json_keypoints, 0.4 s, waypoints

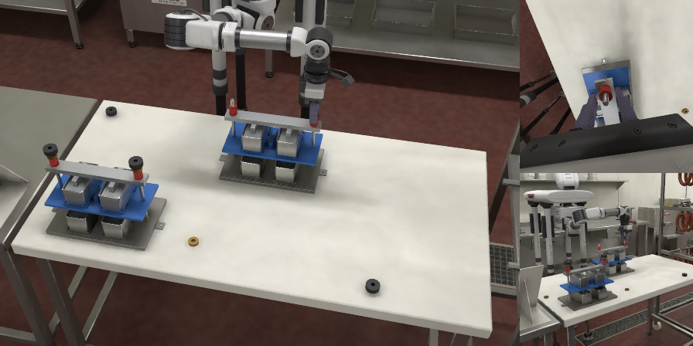R 568 245 1016, 0 0 -100, 100 5 0, 34. Base. Camera 1965 420 2140, -70 -17 -69, -22 98 -1
{"arm": {"points": [568.1, 245.2, 1136.1, 541.2, 243.3, 1016.1, 595.0, 246.0, 1016.1]}, "base": [0.0, 0.0, 0.000]}

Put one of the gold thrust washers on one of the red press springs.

{"arm": {"points": [599.5, 220.8, 1176.9, 572.2, 219.2, 1057.0, 626.0, 222.0, 1056.9]}, "base": [-0.5, 0.1, 0.000]}
